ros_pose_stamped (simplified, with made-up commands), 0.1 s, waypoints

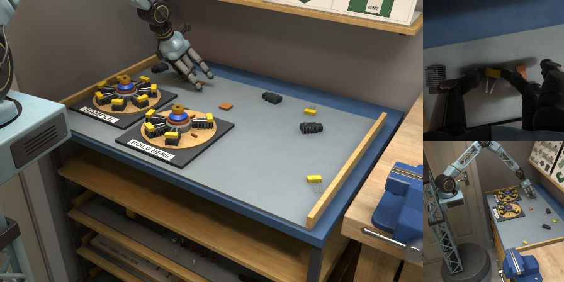R 893 28 42, 42 -14 -90, -34 -94 -1, 32, tips 0 -30 176, 30 103 172, 0 26 178, -30 103 172. Camera -413 -760 718, 75 39 -54, 46 -89 0
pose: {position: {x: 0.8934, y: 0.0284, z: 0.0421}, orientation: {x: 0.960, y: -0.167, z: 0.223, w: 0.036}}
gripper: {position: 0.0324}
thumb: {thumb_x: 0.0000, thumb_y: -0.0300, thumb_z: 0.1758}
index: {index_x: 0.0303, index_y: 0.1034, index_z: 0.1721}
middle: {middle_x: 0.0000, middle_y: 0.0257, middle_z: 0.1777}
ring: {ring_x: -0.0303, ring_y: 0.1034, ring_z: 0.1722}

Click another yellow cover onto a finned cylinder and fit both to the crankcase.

pose: {position: {x: 0.8935, y: 0.0288, z: 0.0345}, orientation: {x: 0.960, y: -0.167, z: 0.222, w: 0.036}}
gripper: {position: 0.0171}
thumb: {thumb_x: 0.0000, thumb_y: -0.0264, thumb_z: 0.1747}
index: {index_x: 0.0303, index_y: 0.1059, index_z: 0.1710}
middle: {middle_x: 0.0000, middle_y: 0.0202, middle_z: 0.1760}
ring: {ring_x: -0.0303, ring_y: 0.1059, ring_z: 0.1711}
